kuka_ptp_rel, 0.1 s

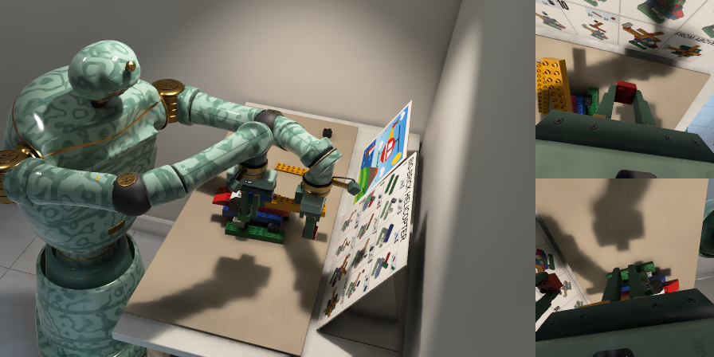R joints 115 -15 -77 57 -137 130 92, 528 125 158, 1 0 -100, -92 -40 -1, 13. L joints 108 19 -67 57 132 -141 -66, 669 185 148, 0 0 -100, 39 -92 0, 30. Torso joints 168. Base. Camera 1190 -743 1084, -46 65 -60, 78 62 7

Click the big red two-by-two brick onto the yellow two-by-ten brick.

R: PTP_REL {A1 -0.08, A2 0.14, A3 0.01, A4 0.01, A5 0.02, A6 -0.06, A7 -0.09}
L: PTP_REL {A1 0.00, A2 -0.31, A3 0.03, A4 -0.47, A5 -0.20, A6 0.01, A7 -0.19}
L: GRIP(20.5)
SET_base({forward -8.0, left 17.6, turn_left 1.00})
